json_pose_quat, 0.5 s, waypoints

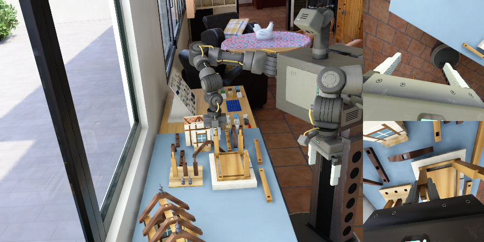R 406 -294 142, 0 0 -100, -88 47 1, 21. L 441 400 336, 0 0 -100, -26 -97 0, 110. Base. Camera 1198 1054 978, -38 -82 -42, -89 45 -10
{"right": {"position": [0.406, -0.294, 0.142], "rotation": [0.001, 0.514, -0.858, -0.003], "gripper": 0.021}, "left": {"position": [0.441, 0.400, 0.336], "rotation": [0.002, 0.991, -0.130, -0.001], "gripper": 0.110}, "base": [0.000, 0.000, 0.000]}

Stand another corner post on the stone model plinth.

{"right": {"position": [0.406, -0.294, 0.131], "gripper": 0.000}}
